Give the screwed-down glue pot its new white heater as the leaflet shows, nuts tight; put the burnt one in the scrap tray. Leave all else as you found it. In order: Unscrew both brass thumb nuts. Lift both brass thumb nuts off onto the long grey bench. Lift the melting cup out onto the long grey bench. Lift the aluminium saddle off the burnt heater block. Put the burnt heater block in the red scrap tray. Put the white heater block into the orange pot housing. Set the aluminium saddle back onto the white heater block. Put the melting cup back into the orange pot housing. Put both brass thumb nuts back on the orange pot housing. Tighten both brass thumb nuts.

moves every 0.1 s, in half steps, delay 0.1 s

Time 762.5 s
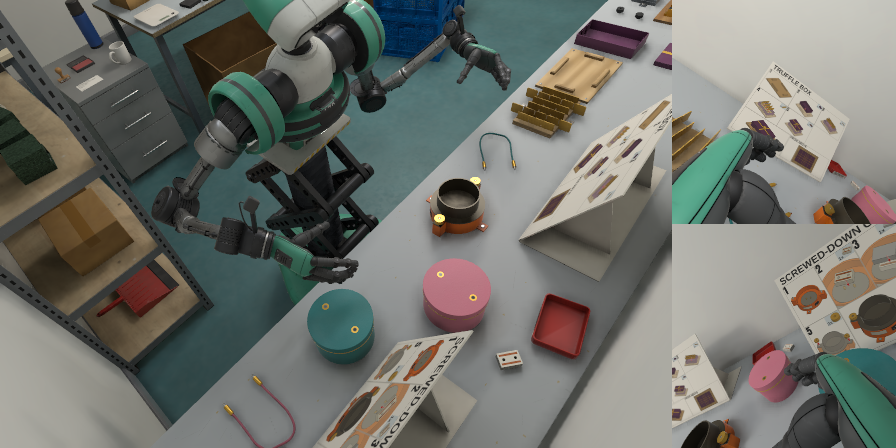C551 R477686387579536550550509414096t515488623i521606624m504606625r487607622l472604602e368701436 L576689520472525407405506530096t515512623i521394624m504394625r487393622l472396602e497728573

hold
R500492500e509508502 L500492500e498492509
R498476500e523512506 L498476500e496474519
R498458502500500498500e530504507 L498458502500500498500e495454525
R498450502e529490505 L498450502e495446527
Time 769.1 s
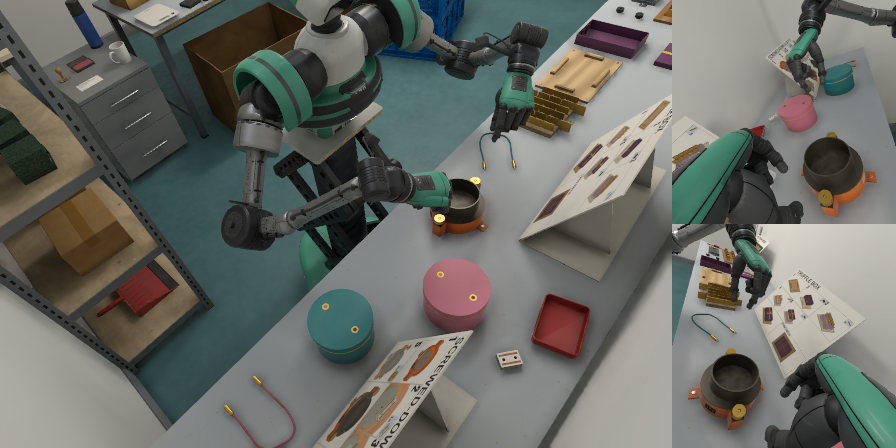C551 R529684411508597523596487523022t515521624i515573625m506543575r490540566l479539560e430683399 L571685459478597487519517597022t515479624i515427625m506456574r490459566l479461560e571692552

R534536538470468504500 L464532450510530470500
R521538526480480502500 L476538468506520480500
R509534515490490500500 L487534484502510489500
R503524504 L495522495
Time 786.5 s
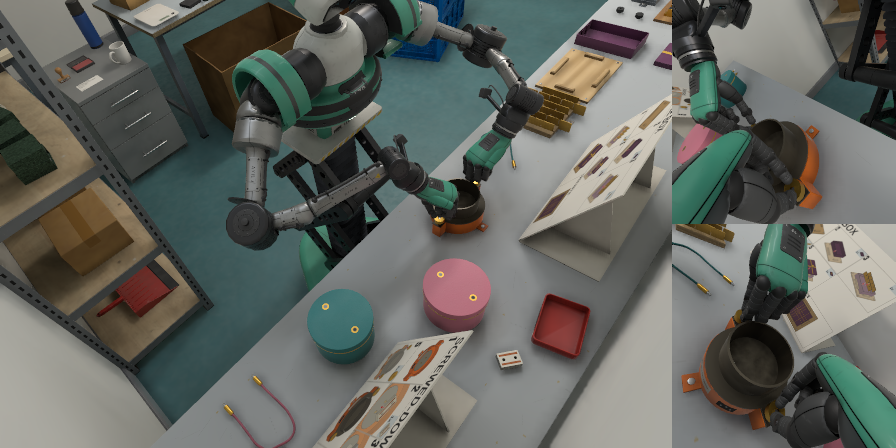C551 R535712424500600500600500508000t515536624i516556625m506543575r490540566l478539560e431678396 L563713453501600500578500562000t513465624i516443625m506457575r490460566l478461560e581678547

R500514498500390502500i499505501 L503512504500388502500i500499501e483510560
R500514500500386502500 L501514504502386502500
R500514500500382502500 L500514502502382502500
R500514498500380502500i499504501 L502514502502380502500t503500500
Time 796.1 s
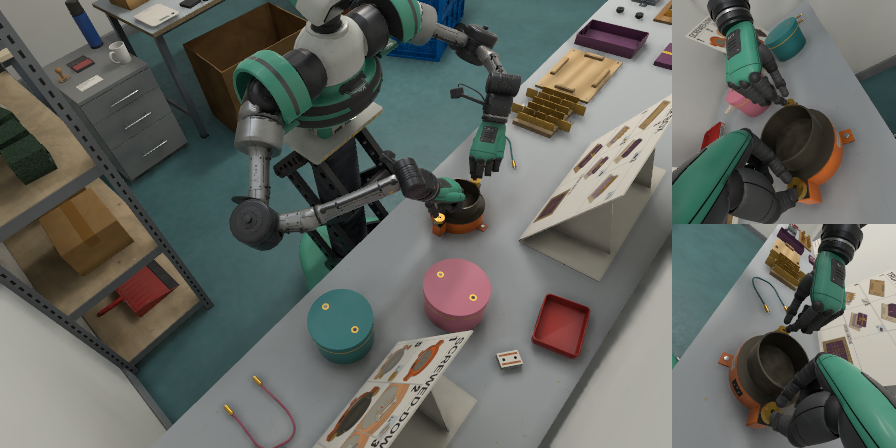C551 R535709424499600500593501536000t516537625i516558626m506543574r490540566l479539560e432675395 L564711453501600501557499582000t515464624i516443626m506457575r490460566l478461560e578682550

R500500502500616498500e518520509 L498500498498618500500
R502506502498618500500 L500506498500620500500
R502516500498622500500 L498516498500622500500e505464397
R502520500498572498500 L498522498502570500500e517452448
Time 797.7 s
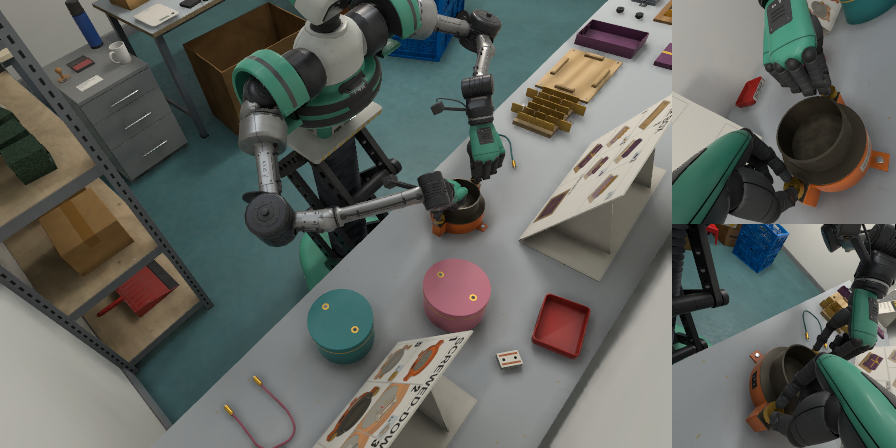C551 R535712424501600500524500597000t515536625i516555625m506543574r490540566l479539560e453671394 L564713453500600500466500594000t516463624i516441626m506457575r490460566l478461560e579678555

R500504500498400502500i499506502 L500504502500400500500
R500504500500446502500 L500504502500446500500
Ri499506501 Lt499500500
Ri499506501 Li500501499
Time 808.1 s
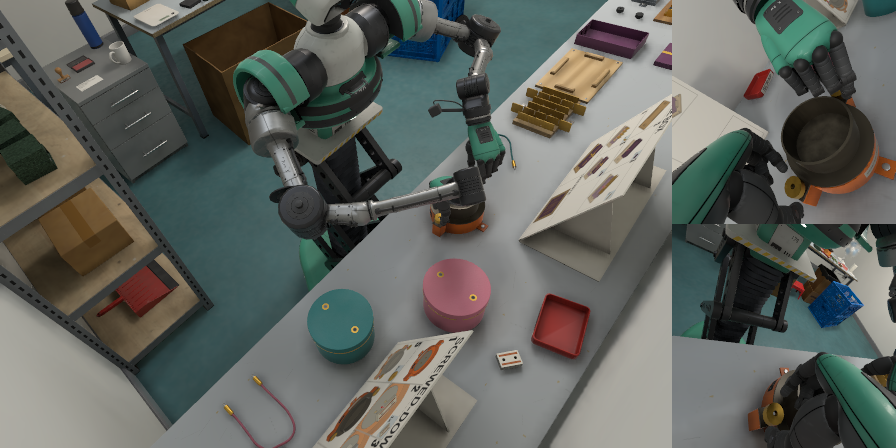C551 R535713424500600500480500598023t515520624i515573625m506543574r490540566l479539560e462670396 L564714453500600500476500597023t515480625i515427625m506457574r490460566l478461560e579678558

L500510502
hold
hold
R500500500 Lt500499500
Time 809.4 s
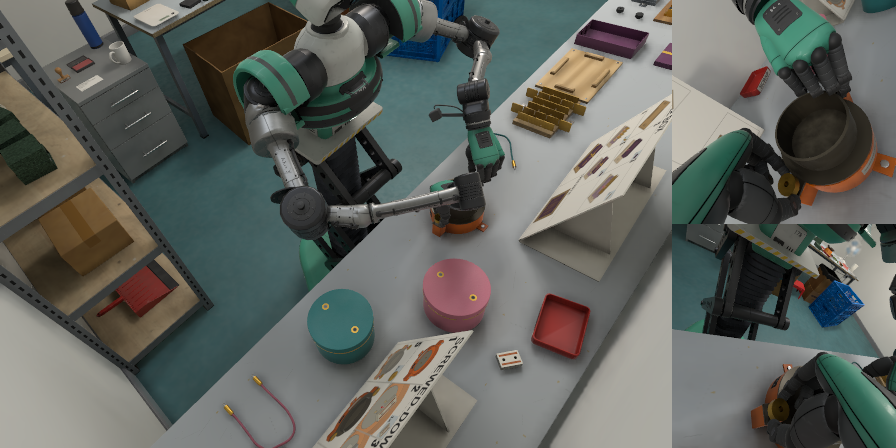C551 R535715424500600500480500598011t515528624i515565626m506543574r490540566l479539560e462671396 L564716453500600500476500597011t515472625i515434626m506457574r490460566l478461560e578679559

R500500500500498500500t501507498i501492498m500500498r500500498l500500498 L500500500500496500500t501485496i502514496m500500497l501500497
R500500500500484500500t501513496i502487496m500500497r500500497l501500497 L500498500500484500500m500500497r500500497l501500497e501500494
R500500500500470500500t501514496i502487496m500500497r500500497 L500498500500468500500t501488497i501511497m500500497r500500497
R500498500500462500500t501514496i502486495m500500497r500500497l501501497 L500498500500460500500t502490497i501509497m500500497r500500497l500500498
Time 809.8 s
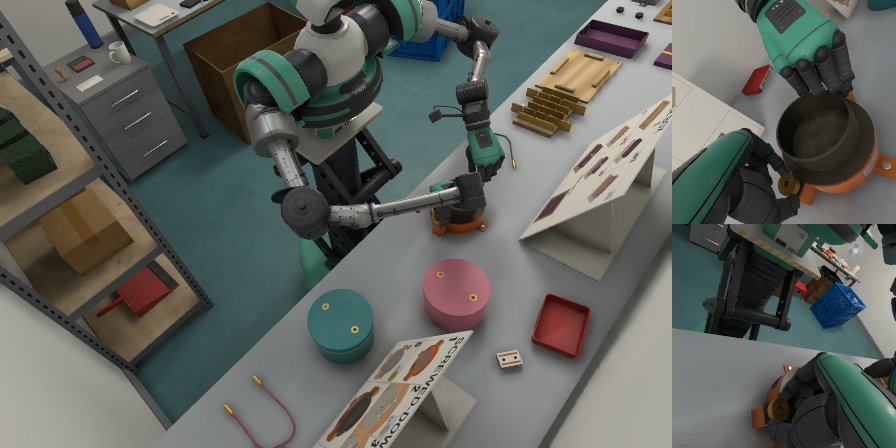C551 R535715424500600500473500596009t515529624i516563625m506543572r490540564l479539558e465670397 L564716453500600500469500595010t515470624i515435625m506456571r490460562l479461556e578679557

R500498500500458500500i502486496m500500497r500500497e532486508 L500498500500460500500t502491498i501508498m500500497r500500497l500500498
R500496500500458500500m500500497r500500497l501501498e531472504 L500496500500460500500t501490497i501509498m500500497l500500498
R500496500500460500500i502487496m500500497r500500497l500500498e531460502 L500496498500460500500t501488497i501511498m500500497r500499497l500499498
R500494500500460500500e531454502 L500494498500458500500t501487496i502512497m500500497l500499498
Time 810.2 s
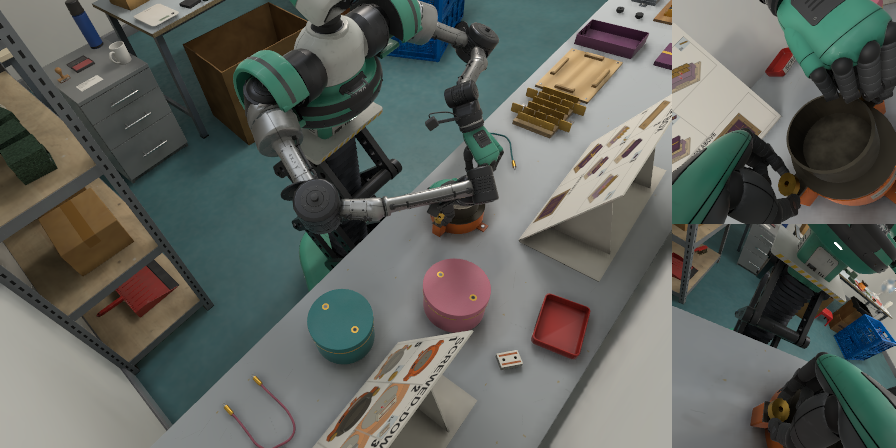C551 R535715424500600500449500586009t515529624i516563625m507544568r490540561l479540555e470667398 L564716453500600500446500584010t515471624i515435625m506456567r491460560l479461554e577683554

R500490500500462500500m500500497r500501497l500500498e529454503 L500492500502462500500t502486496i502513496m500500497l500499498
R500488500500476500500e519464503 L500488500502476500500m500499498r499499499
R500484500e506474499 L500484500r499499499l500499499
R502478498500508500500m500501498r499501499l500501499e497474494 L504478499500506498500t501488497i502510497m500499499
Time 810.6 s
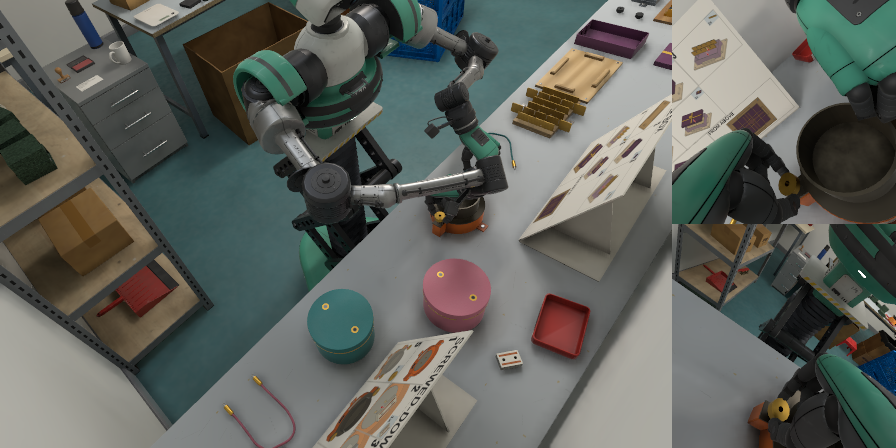C551 R535713424500600500429500571009t515529624i516563625m507544565r490541557l479540553e475657399 L564714453500600500426500567010t515471624i515436625m506456563r490459557l479459552e576685547

R501476494500520500500e490480490 L508478499500520498500t500492498i501506498r500499499l500499499
R503482485500538500500 L518484497500538500500t500494499i501504499m500500501
R504492479500556500500r500501499l500501499 L524494497500552500500r500499500l500500501
R505498475500566500500 L530500496500562500500i501506499r500500501
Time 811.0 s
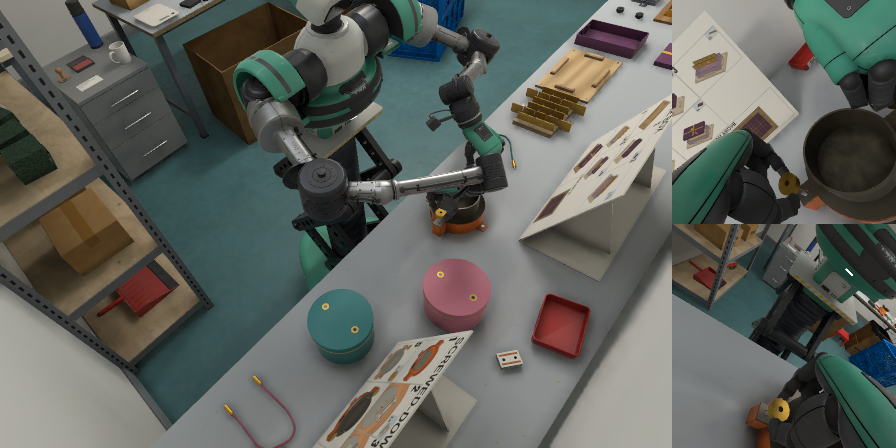C551 R536709422500600500440500580010t515529624i516563625m507545563r490541557l478541552e472655397 L566711453500600500436500577011t515471624i515435625m506455563r490458556l478458551e578683550

R505502475500570500500 L532504496500568500500t501492498i501508498
R505504473500572500500 L532514496498564500500t501491497i501510497r500499500l501500500
R505504473500572500500 L532526496498556500500t501489497i501511497m500500499r500499499
R505502473500572500500 L526548497498538500500t501488497i501512497l500500499
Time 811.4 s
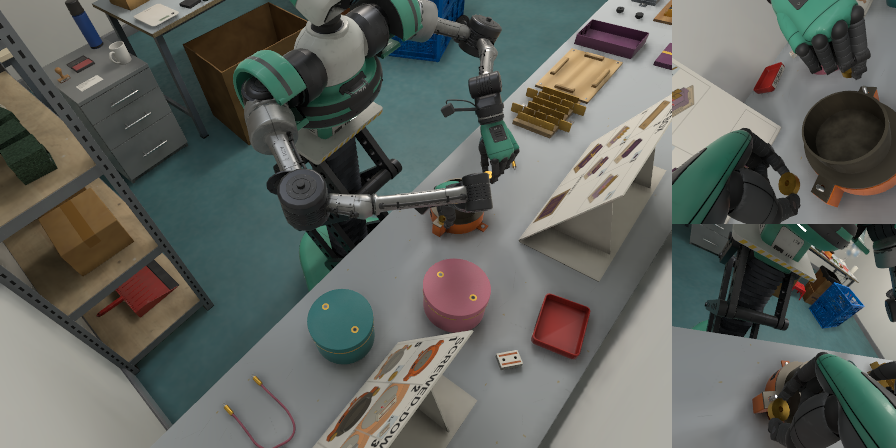C551 R537709417500600500486500599010t515529624i516563625m507545563r490542556l478542551e462657393 L572712452500600501477500597010t515470624i515435625m506455564r490458557l478458552e580677558

R505504473500572498500 L520564498498520500500t502486496i502513496
R505512475500566498500e443498488 L510566500
R504524477500556498500 L504552501i502514496
R504546479500538498500 L502532500t501486496
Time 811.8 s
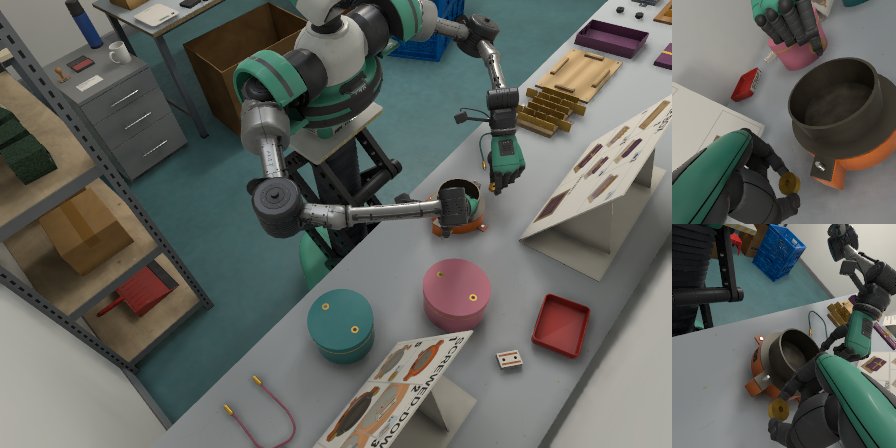C551 R538711411499600500536500593010t515529624i516563625m507545563r490542556l478542551e450658390 L576724451500600500495500600010t516470624i515435625m506455563r490457556l478458551e578679559

R503564481500522500500 L502516500t500491498i501509498
R501566485 Lt500494499i501506499
R500554492 L500502500m500500501l501500501
R502534498500500498500 Lt500493498i502508498r500500501
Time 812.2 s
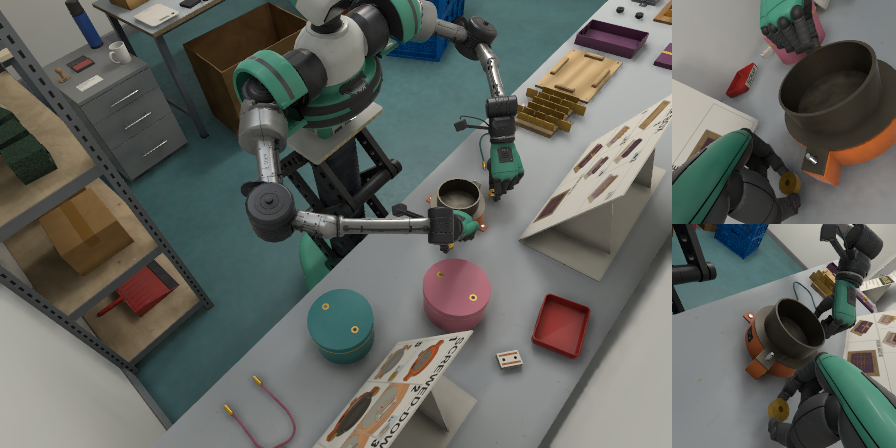C551 R539724407499600500554500584010t515529624i516563625m507545563r490542556l478542551e448663391 L577728451500600500495500600010t516470624i515435625m506455563r490457556l478458551e578680560

R500516500 Lt500491498i502510498l501500500
R500504500 Lt500489497i501511497r500500499
R500502500 Lt500488497i501512497m500499499l500500499
Rt503514497r500501500 Lt501487496i502513496
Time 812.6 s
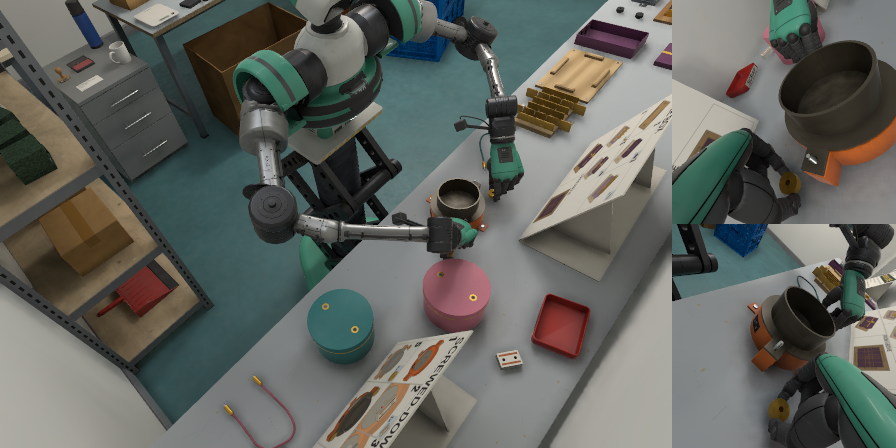C551 R539727407500600500554500584010t515529624i516563625m507545563r490542556l478542551e448664391 L577728451500600500495500600010t515470624i515435625m506455564r490457556l479458551e578680559

Lt501486496i503514496
R500502500t502510498i501490497 Lt501489497i502510497
R500504500t500504499i500497499 L500504500t500497499i500503499
Rt500500499i500501500r500499500 Lt500501500i499499500
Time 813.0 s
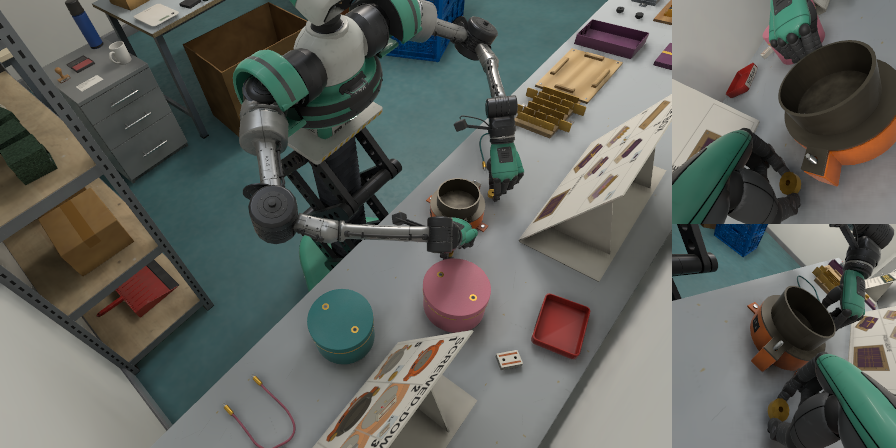C551 R539727407500600500554500584010t515529624i516563625m507545563r490543556l478542551e448664391 L577728451500600500495500600010t515470624i516435625m506455563r490457556l478458551e578680559

Rt499499499i500501500 Lt500502500i499499500
R500502500t500498500i500502500 Lt500502500i500498500
Rt500498500i500503500 Lt500503500i500498500
R500500500t500495500i500507500m500500502r500500501l500499501 L500500502t500507500i500494500m500500502r500501502l500500501
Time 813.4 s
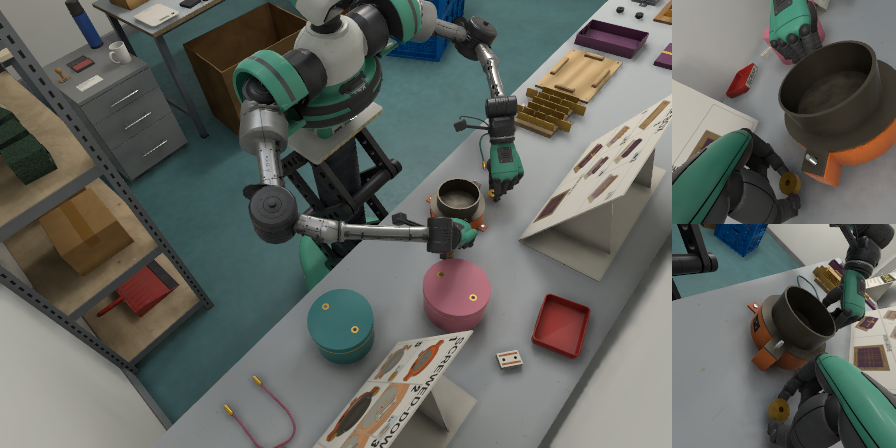C551 R539727407500600500554500584013t515527624i516564625m507545563r490542556l478542551e448664391 L577728451500600500495500600012t515471624i515434625m506455563r490457556l478458551e578680559

R500490500i500508500m500499506r500499502 L500492502500502500500t500508500i500494500m500502506
R500476502t500498501i499508501m500498507r500499506l501498505e497484496 L498476502500506500500t500507500i500494500m500502507r500502506l500501504
R499452506502502498500i499502500m500499507r500499505l501499504e489476494 L494450501496514501500t500502500i500499500m500501508r500501504l501503505
R498432513505506493500i500499500m500500505l501498504e478474492 L488428500492526500500t500499500i500501500l501502506
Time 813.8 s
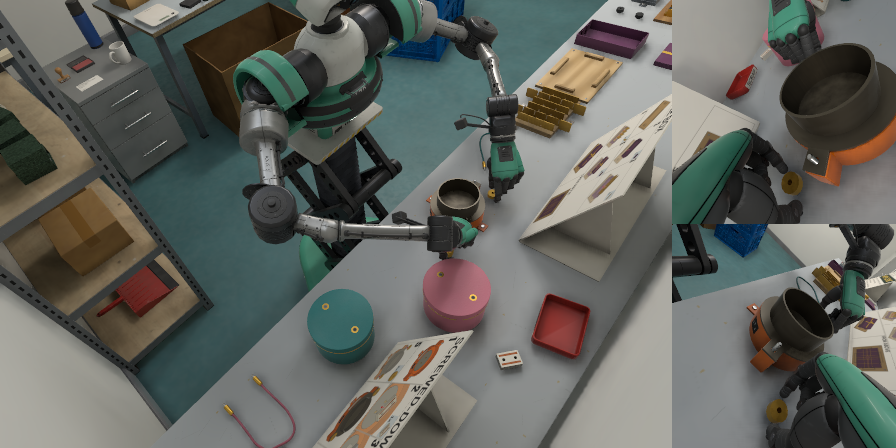C551 R539725407500600500554500584020t514522624i515572625m507543568r490541559l478540553e447663391 L576726451500600500497500600022t515479624i515427625m506456568r490459559l478459552e578679560

R499422525506510489500r500500502l500499504 L477420498487540498500i500502500m500500504r500500502l500500503
R499424539508512486500r500500502 L467422498484552499500l500500503
R498436555510514486500m499500501r500500502 L454438494482562499500r500500502
R499454567511516484500t501499499r500500502 L446456492482564499500r500500502
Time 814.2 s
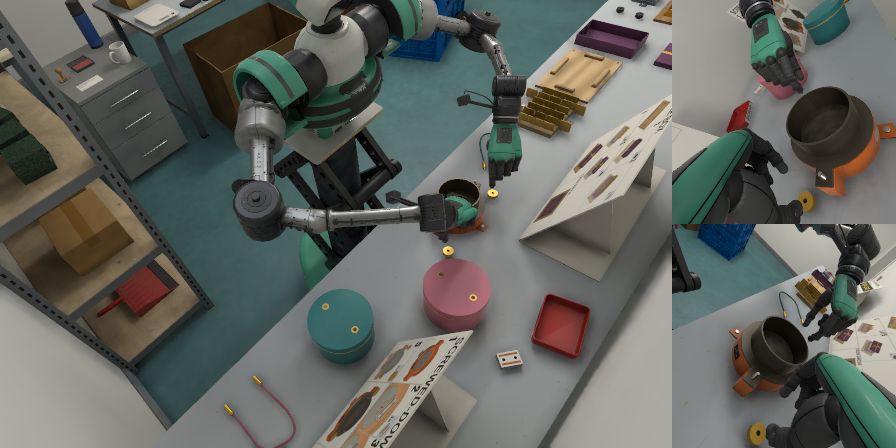C551 R539710412507600503558493581019t515523625i515572625m507543573r490541563l478539558e441658389 L572711451500600491523509597020t515478624i515428625m506457574r490459562l478460558e580675561

R499478569510514486500r500500502 L443480490484558499500r500500502e502508479
R499498561508512488500 L451498491486548501500r500500502
R500516543506508491500l501500501 L468516494490532502500
R498526523 L483528497494516501500
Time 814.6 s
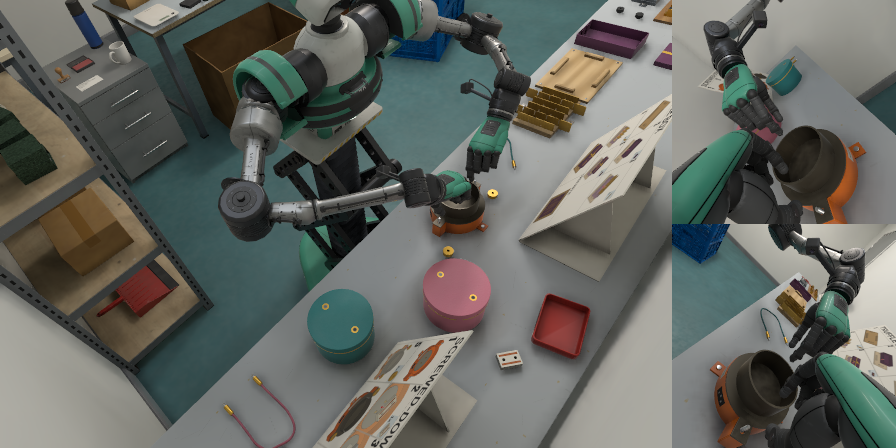C551 R540704426518598508565482574020t515522624i515571625m506543574r490541565l478539559e435658389 L561705448495598480560519578020t515478624i515429625m506457574r490459565l478461559e580676557

R500526510 L494526499498506500500
R501518504 L498518498
R500510500 L500508500
hold
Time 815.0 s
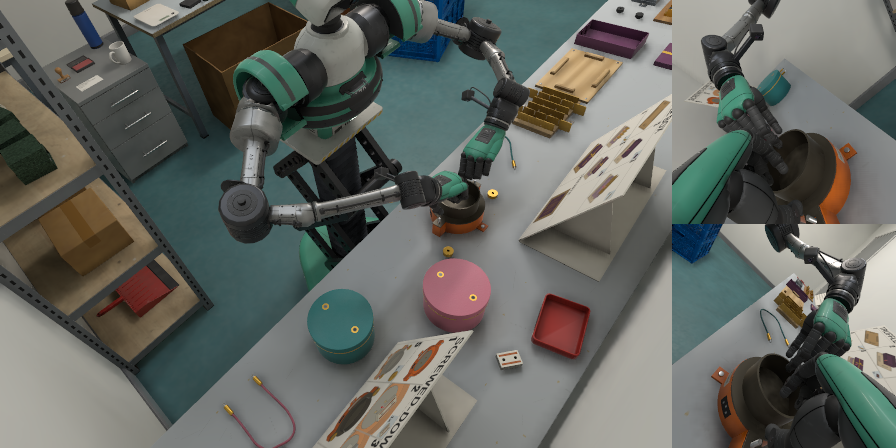C551 R540709429520598509566479572020t515522624i515571625m506543574r490541566l479539560e434660390 L559710448493597479566521572020t515478624i515429625m506457574r490459565l478461559e579679556

hold
L498500500
Rt500502500i500498500 Lt500498500i500502500
R498502500t500507500i500492500 L500504500t500493500i500508500
R498506500t500501500i500499500 L502506500t500499500i500501500
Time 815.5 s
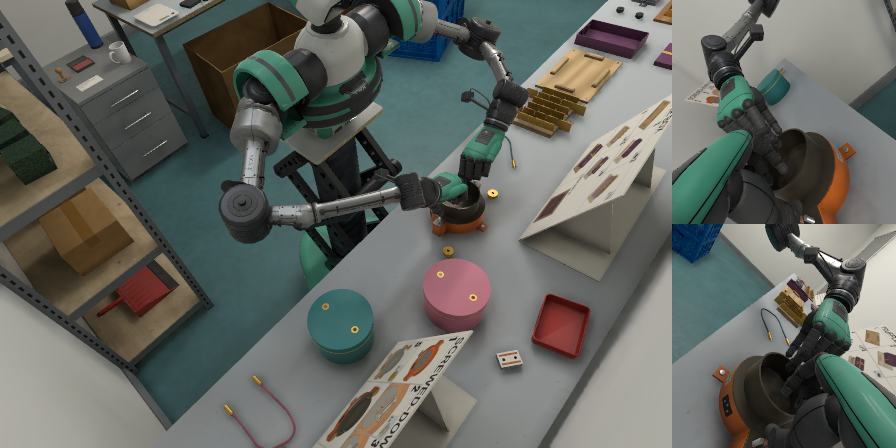C551 R540710429520597509566479572019t515523624i516571625m506543574r490541566l479539560e434660390 L558711448493597479566521572019t515477624i515430625m506457574r490459565l478461559e579679556

R498508500t500505500i500495499m500500499r500500499l500501499 L500508500t500495499i500506499m500500499r500500499l501500499
R498508500t500502500i500497500m500501501r500500501l500501500 L500506500t500498500i500503500m499500500r500500501l501500500
L500504500
Rt499503500i499497500r500500501 Lt500498501i500503501m500500501l500500501
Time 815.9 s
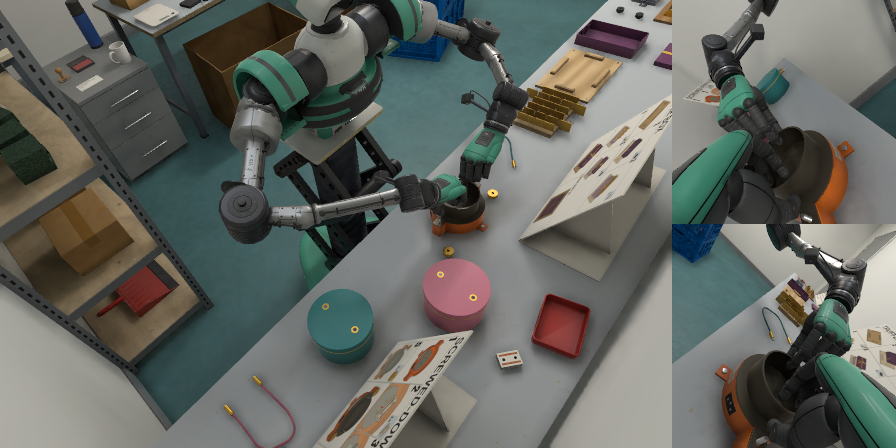C551 R539711429520597509566479572011t516528624i516565625m506544574r490541566l479539560e434661390 L559712448493597479566521572011t515472624i515435625m506457574r490459566l479461559e579679556

Ri500497500 Lt500497500i500503500
Rt500503500 Lt500497500
Ri500496499m500500499r500500499 Lt500495499i501506498m500500499r500500499l500500499
Rt500500501i500498500m500499500 Lt499499500i500503500m500499500r500501500l500500499
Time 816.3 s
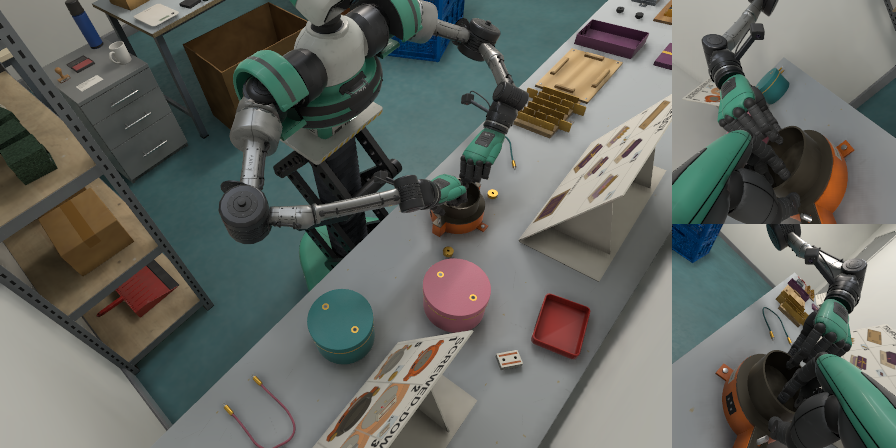C551 R539711429520597509566479572007t515531624i516562625m506544574r490541566l479540560e434661390 L559712448493597479566521572006t516468624i516439625m506457574r490459566l479461560e579679556

Rt500503500i500496500 Lt499497500i500503500l501500500
Rt500504500 Li500502501m500500501l500500501
Rt500505500i500496500 Lt500497500i500504500
Rt500504500i501496500 Lt500497500i500505500
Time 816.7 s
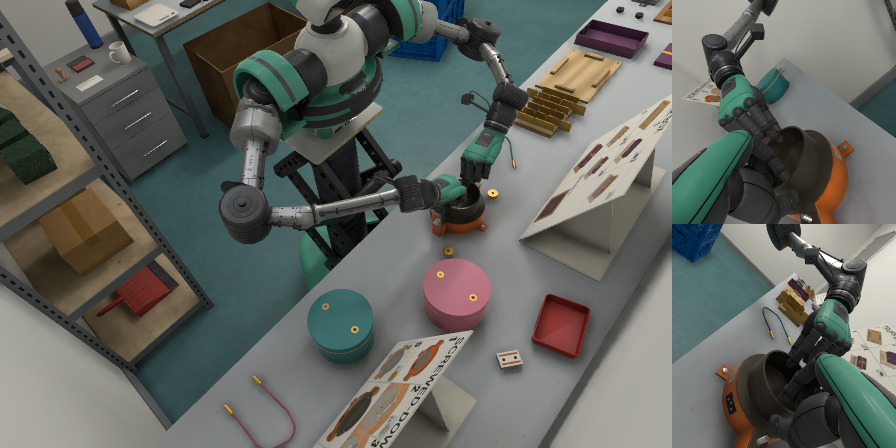C551 R539711429520597509566479572002t515534624i516558625m506543575r490541566l479540560e434661390 L559712448493597479566521572002t515466624i516442626m506456575r490460566l479461560e579679556

Rt500504500i501496500 Lt500497500i501505500
Rt500505500i501496500 Lt500497501i501505500
Ri500496500 Lt500497501i500501500
Rt500504500i499500500 Lt500496500
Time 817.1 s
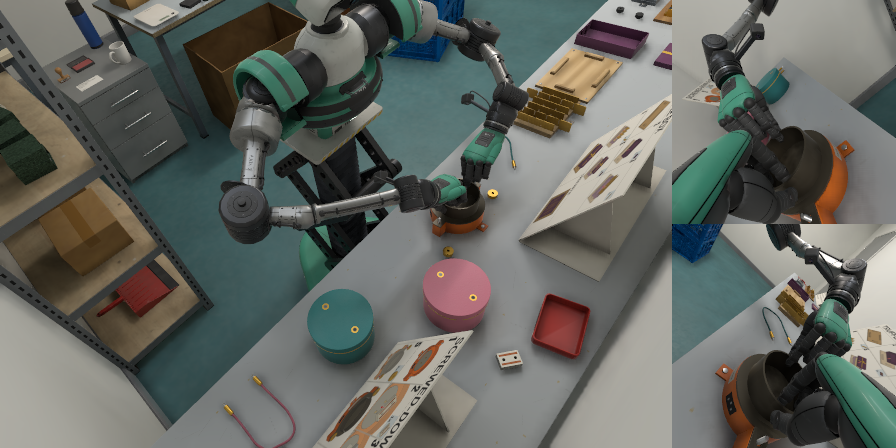C551 R539711429520597509566479572000t515539624i517555626m506543575r490541566l479540560e434661390 L559712448493597479566521572000t515463625i516446626m506457575r490460566l479461560e579679556

R500492500t500503499i500496499 L500492502i500503499
R500484500t501509497i502489496m500500498r500500498l500500498 L502484502t501492497i502510497m500500498r500499499l500500499
R500468500t501514494i503482492m500500497r500500497e497482496 L500468500t502485494i503516494m500500497r500500497l501500497
R495458497t501514494i504481492m500500497l501500497 L498458498t502481492i504519492m500500497
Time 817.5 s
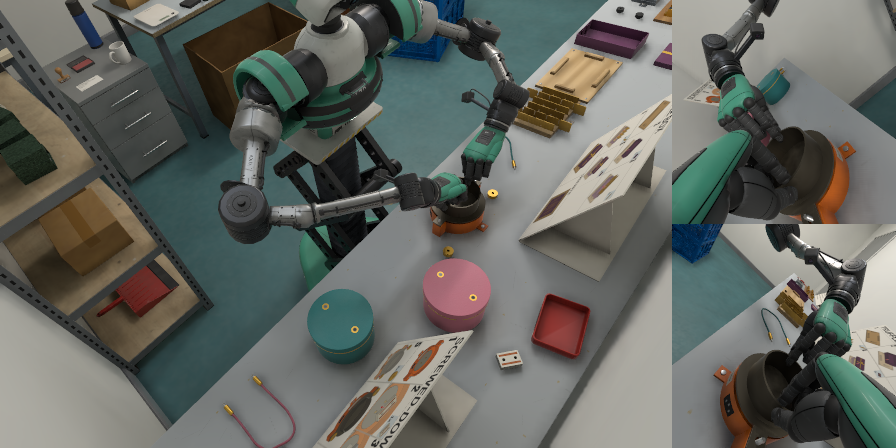C551 R539709429520598510566479572000t516542624i516554626m506543574r490541565l479540559e434660390 L559710448493597479566521573000t515461625i517448626m506457574r490460566l479461559e579679556

R483460487t501515494i504481492m500500497r500500497 L486458488t501482493i503518492m500500497r500500497l501499497
R470470473m500500497r500500497l501500498 L471468475m500500497r500500497l501500497
R453484456m500500497l500500498 L451482458t501486495i503516494m500500497
R439492444m500500497r500500497l500500498 L439492446t501485494i503518493m500500497r500500497l500500498
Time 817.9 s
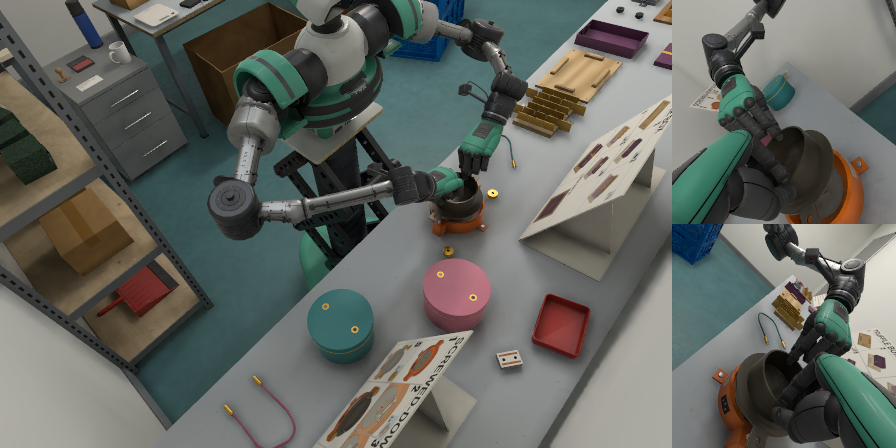C551 R535702426520597509566479572000t516542624i516554626m506543570r491540561l479540556e430657390 L555703444493597479566521573000t515460624i516448626m506456570r491460562l480461555e580678552

R432500440 L434498439t501484494i504519492m500500497r499500497l500500498
R431500438m500500497r499501497l500501498 L432498440m500500497l500500498
R431502438 L432498440m500500497r500499497l500499498e492506428
R431502438t500514495m500500497l500501498 L432498440
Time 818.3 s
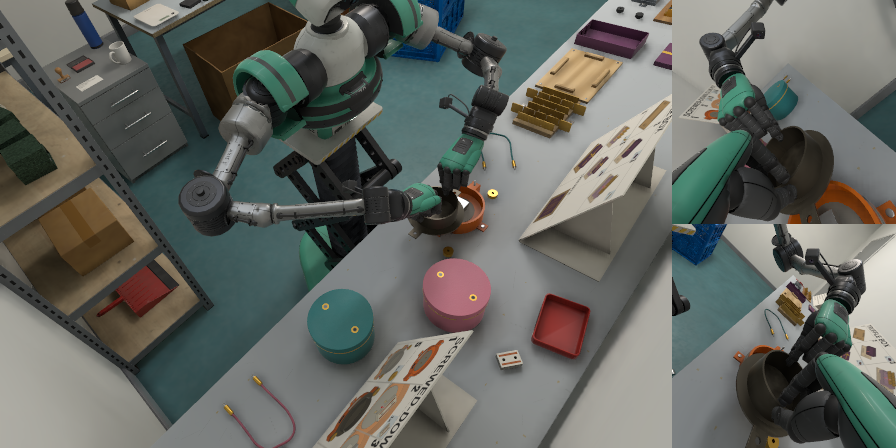C551 R519702412521597509566479572000t516542624i516554626m506543566r490541558l479541553e413654394 L539703430493598479566521573000t515460624i516448626m506456565r490460558l479460553e579681534

R431502438 L432500440m500499498l500499499
R431502438m500501498r500501499l500501498 L432500440
R431504438 L432502442m500499498r499499499l500499499
R436508441 L437506445
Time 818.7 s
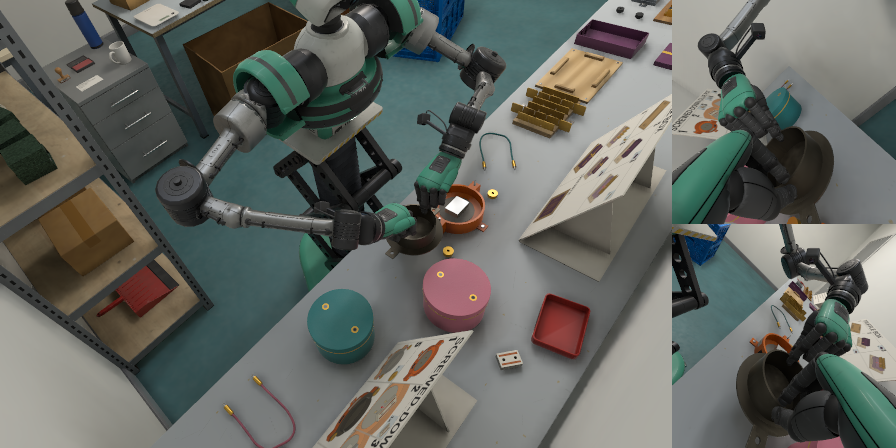C551 R505703399521597509566479572000t516543624i516554626m506544564r490542557l478542551e403651398 L525703417493598479566520573000t515460624i516448626m506455563r490459557l479459552e574682519

R449526455m500501499r500501499 L449524457
R466544470 L466542470t501485494r500498499
R483558485 L485558485
R495562495 L495562495
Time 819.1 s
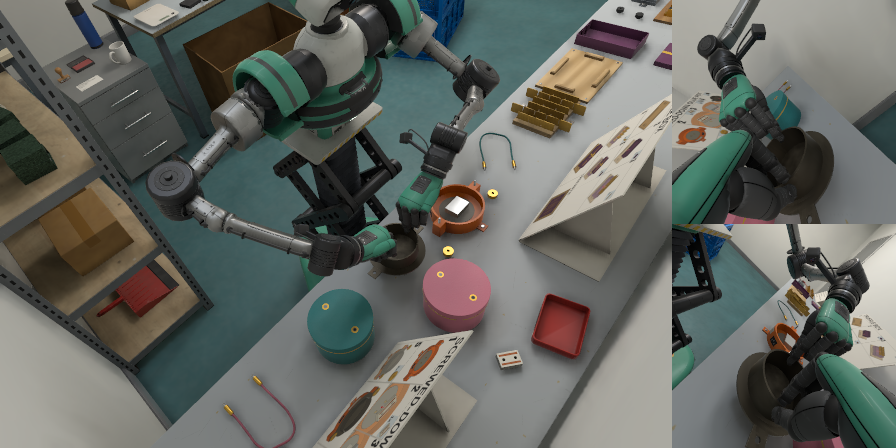C551 R497711392521597510566479572000t516542624i516554626m506545563r490543556l478542551e400651400 L517711410493598479566520573000t515460624i516448626m506455562r490457556l478458551e569685512

R500552500 L500552502
R500538500 L500538502
R500524500 L500524502
R498514500 L500514502
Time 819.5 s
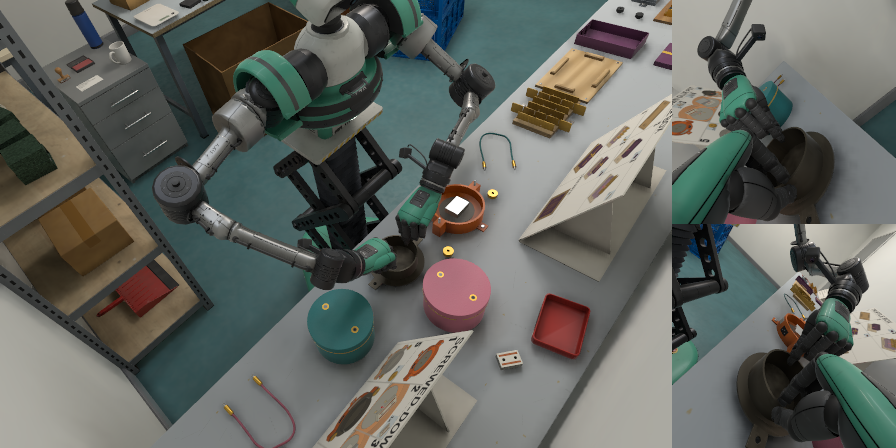C551 R497719392520597510566479572000t516542624i516554626m506545563r490543556l478542551e401653399 L517720410493598479566520573000t515460624i516448626m506455562r490457556l478459551e567688513

L500506502
Rt499513495 Lt500487495i503517493
Lt501485494i504518492
Lt501484494i504519492
Rt500509496i503485494 L500500500t500488496i502514495
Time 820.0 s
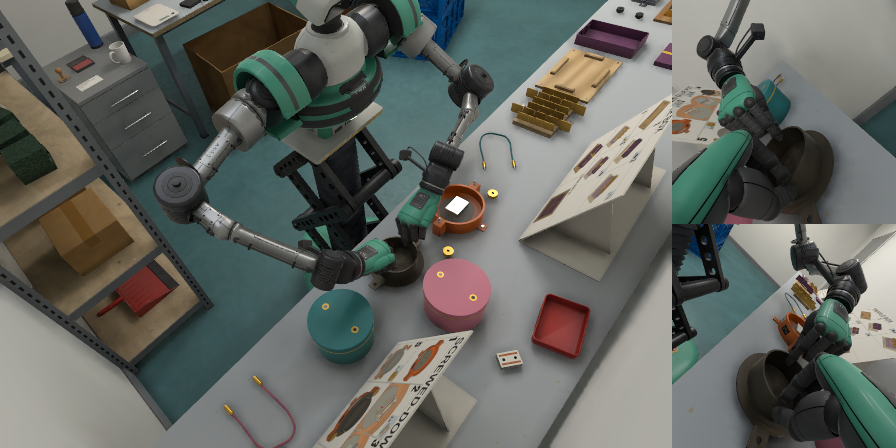C551 R497720392521597510566479572000t515543624i516554626m506545563r490543556l478542551e402653399 L517721410493597479566521573000t515460624i517448626m506455562r490457556l478459551e567689514

R500506500t500503499i501495498 L500502500t500496499i501505499
Rt500499500i500501500 Lt500501500i501500500
Lt500501500i501499500
Rt500498500i500501499 L500498500t500501499i500498500
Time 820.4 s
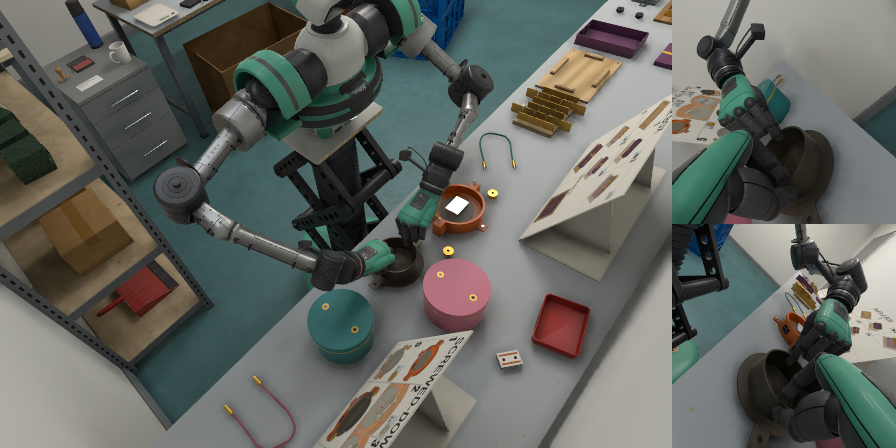C551 R497720392520597509566479572000t515543624i516556626m506545563r490543556l478542551e402653399 L517721410493597479566521572000t515462625i517448626m506455562r490457556l478459551e567689514

R500498500t500497500i500501499 Lt500502500i500497500
Rt500494500i499504499m500500502r500499501l500499501 Lt500505500i499491500m500500502r500501501l500501501
R500490500t500488500i499510499m500501504r500497503 L500492502t500512500i498483498m500501506r500501502l501502503
R500480502t500484500i499515499m500499505r500498506l501498505 L500482502t500514500i498481498m500502507r500502506l500502505
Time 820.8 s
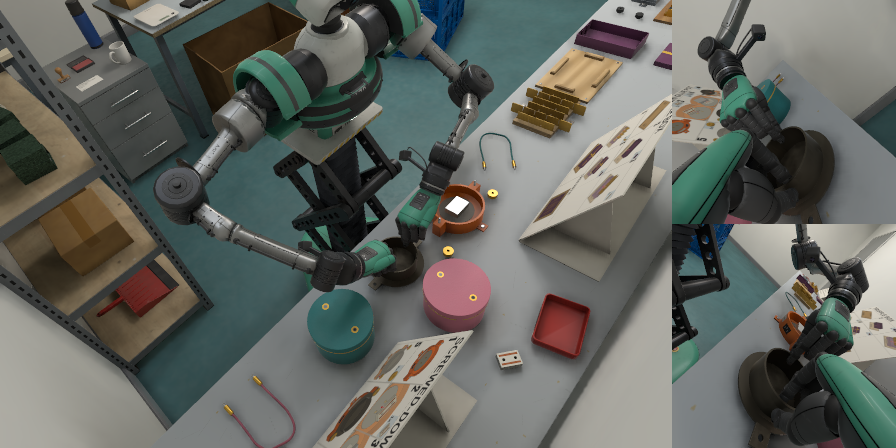C551 R497720392520597509566479572000t515538624i516560625m506545564r490542556l478541551e402653399 L517721410493597479566521572002t515466624i517444626m506455563r490458556l478459551e567689514

R505468505500504500500t500481501i500517500m500498507l501499504 L505468503t500508500i499488499m500501507r500501504
R512458512500512502500t500481501i500516501l501498504 L512456510i499496501m500499504
R527460525501528504500t500486500m500499505r500500502l501498503 L528450521i500501501m500499504r500502503l501500502
R540470539503544507500m500500503r500500502 L543452535r500502503
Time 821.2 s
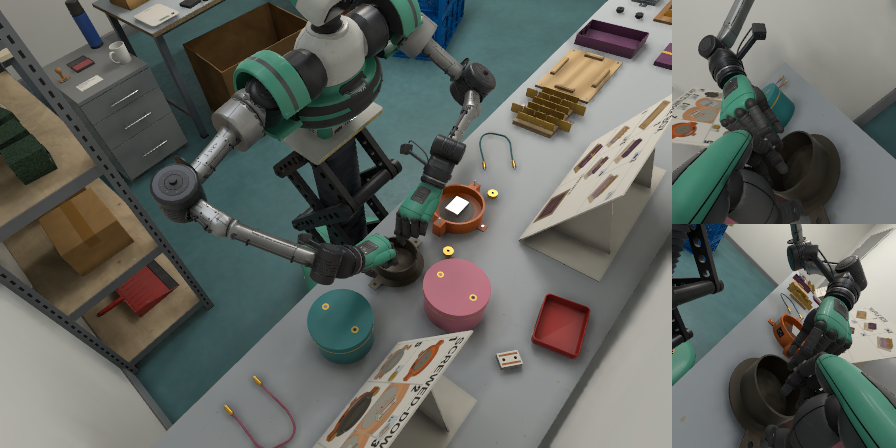C551 R499714393520598508570480568031t515516625i515580626m506543571r490540562l479539556e399651400 L518714412493597478566521572019t515476624i515429625m506456571r490459561l478461556e570686515

R550480548503552507500r500500502l500500502 L555460542i500501500r500501503
R554486551501556508500r500500502 L560466546m500500501r500500502l500500502
R555490553501556508500r500500502 L561470543e528478550
R552490551503554506500l500501501 L557474542502498502500r500499501l500500502e525478548
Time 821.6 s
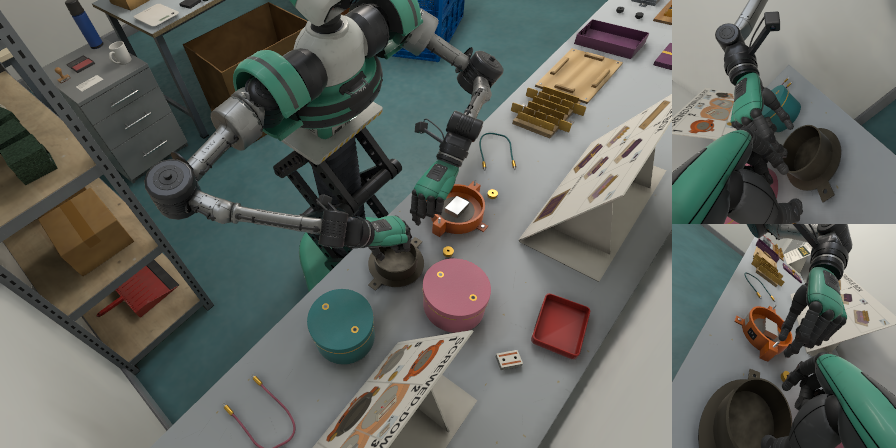C551 R509710403515599503592484537037t515511624i515583626m506543574r490540565l479538558e400650400 L530705420493597478566521572019t515476625i515430626m506456574r490461565l479461558e576683525

R550490548503550506500r500500501e535510481 L555476541502496502500r500499501
R552492549503552507500e550514472 L557484542504490501500
R556490550501556508500e571526468 L562486545504482501500
R559492554501560508500 L567490550506476501500
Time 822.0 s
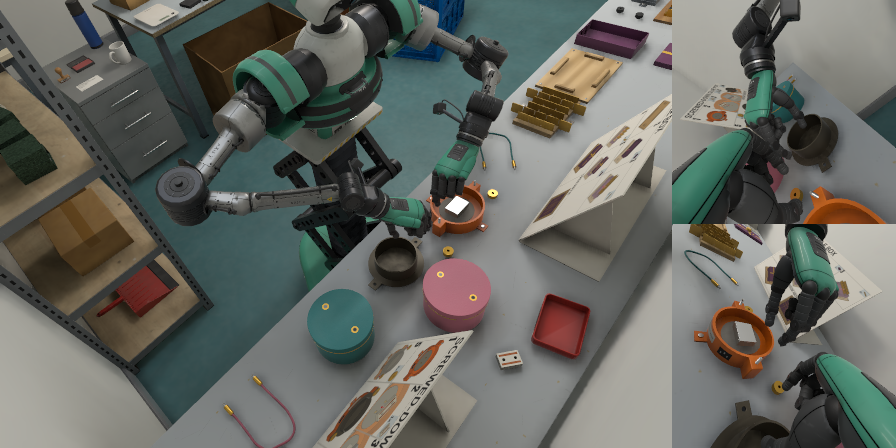C551 R520708413511599501599489500038t515510624i515583626m506543574r490540566l479539559e410654395 L542701429493598479561520576019t515476625i515430626m507456574r490460566l479461560e580679537

R566490557502566510500 L574490555506470501500
R569492562504570509500 L581496560509462502500
R571496564502568510500 L583496562509460502500
R571504564501558508500e672538518 L585496561509458502500
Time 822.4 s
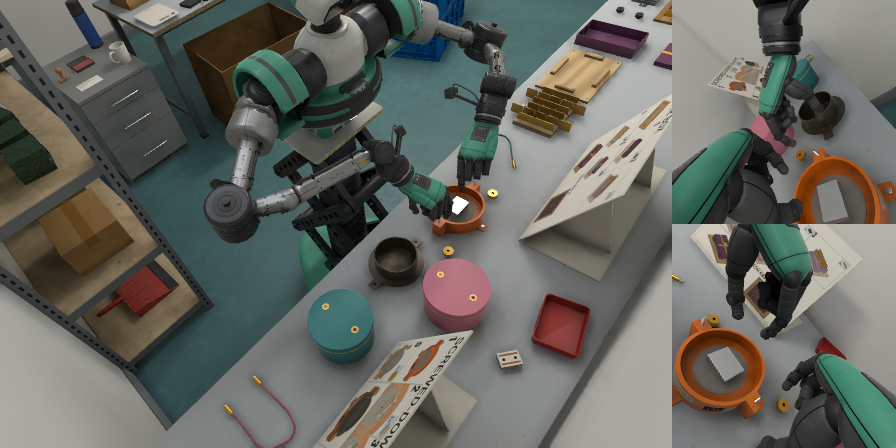C551 R533707425504600500589496455038t515510624i515583626m506543574r490540566l479539559e440664391 L558699441497598483541517590019t515476625i515430626m507456574r490460566l479461560e582674553

R565522561501542506500e644530532 L585496561509458502500
R555536555499524506500 L583496562511460502500
R540544541499510504500 L581496560511460502500
R525544526500504500500 L583494560509460502500
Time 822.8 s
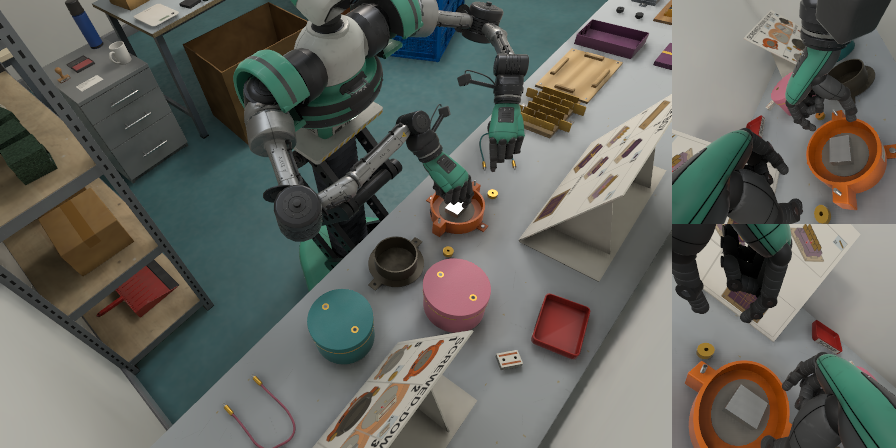C551 R545711435500600500575500434038t515510624i515583626m506543574r490540566l479539559e461669395 L574699453499599487516513598019t515476625i515430626m507456574r490460566l479461560e581669564

R510534512 L583494560508458500500
R503520504 L583496562508458500500
R500508500 L583496562509458502500
L583496560509460502500
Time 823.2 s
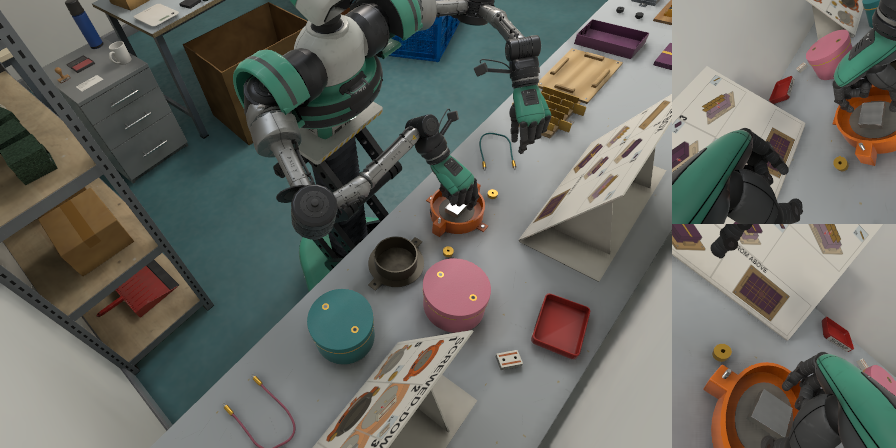C551 R549718439500600500574500432038t515510624i515583626m506543574r490540566l479539559e465673399 L592697466501600493486507599019t515476625i515430626m507456574r490460566l479461560e578662576

L578496554509464502500
L568496548508468500500
L549498535506476501500
L528498521504486499500
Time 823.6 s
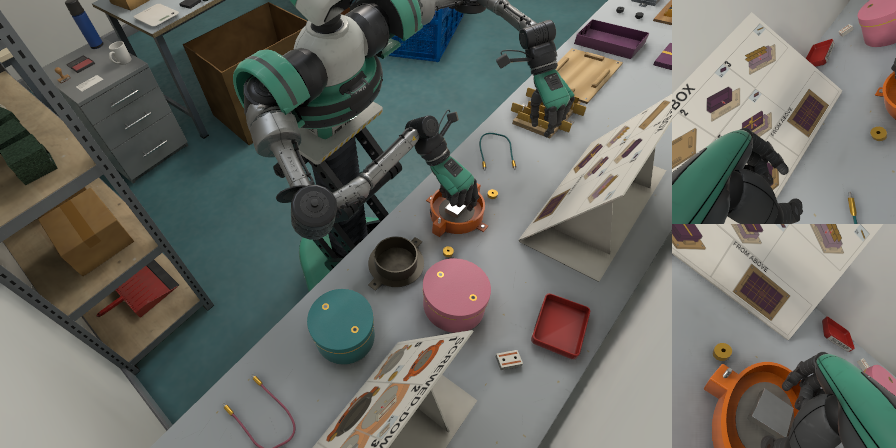C551 R549718439500600500574500433038t515510624i515583626m506543574r490540566l479539559e465673399 L608697478500600498460501592019t515476625i515430626m507456574r490460566l479461560e576656582

L514498510502492500500
hold
hold
R500502500t500501500
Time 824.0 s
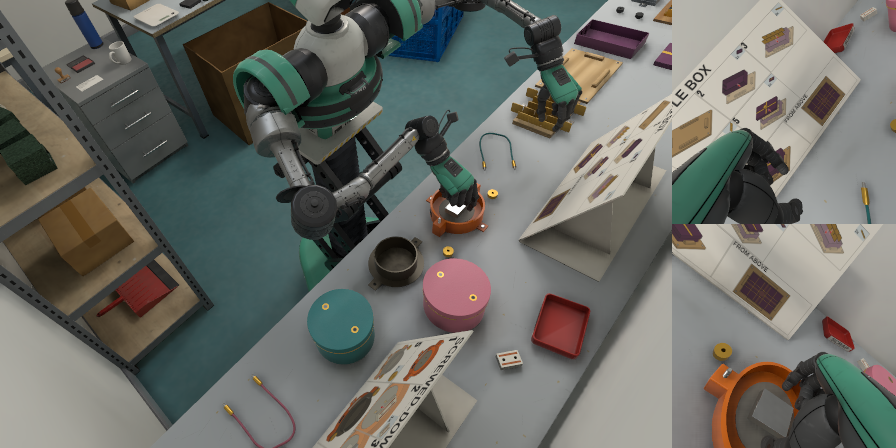C551 R549718439500600500574500433038t515510624i515583626m506543574r490540566l479539559e465673399 L612696480500600500453500588019t515476625i515430626m507456574r490460566l479461560e576656582

R500510500t500506500i500496499 Lt500506500i500494500
R498520500 Lt500509500i500491500
R498522500i500495500
R500518500t500504500i500496500
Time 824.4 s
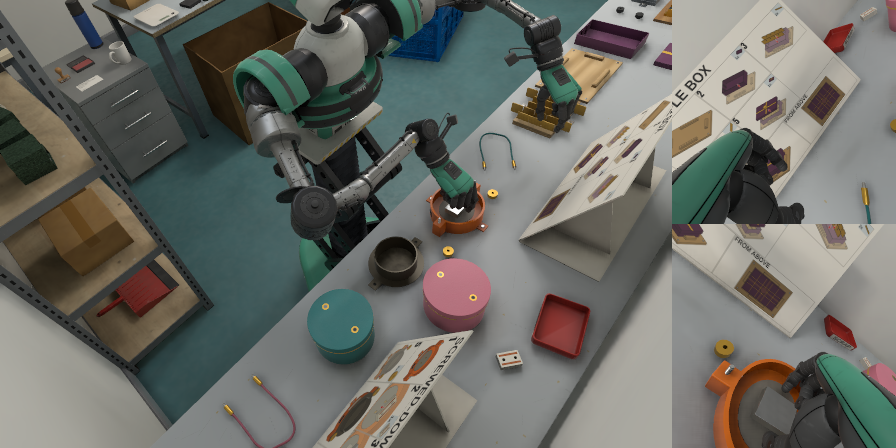C551 R548721439500600500574500433031t515515624i515579625m506543574r490540566l479539559e465674399 L612696480500600500453500588028t515483625i515423626m506456574r490460566l479461560e576656582

R500510500i500496500 Li500499500
Rt500503500i500495500
Rt500503500
Rt500504500i500496500
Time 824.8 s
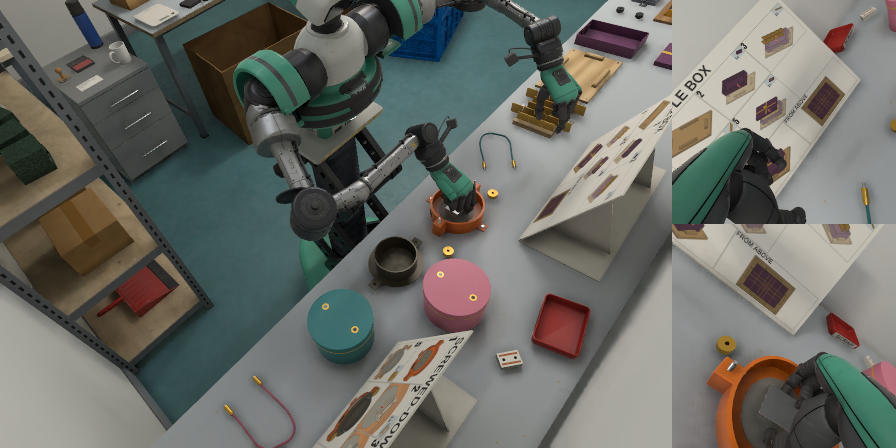C551 R548723439500600500574500433024t515519624i515573625m506543574r490540566l479539559e464675399 L612696480500600500453500588032t515485624i515421626m506456574r490460566l479461560e576656582

Ri500496500
Rt500504500i500496500
Rt499500500i500499500
R500498500t500507499i500492499m500500499r500500499l500500499
R500494500t501515497i502485496m500500497r500500497l501500497
